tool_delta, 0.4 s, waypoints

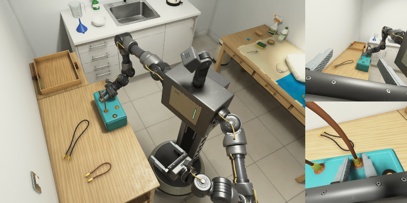R -330 1279 1031, -74 53 -42, -50 0 87, 30. L 79 876 416, -69 7 72, 72 19 67, 110. Base. Camera 1428, 3 78 62, 100 -4 0

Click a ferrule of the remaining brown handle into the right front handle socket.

R505511435502497498500 L500500499 B500500500
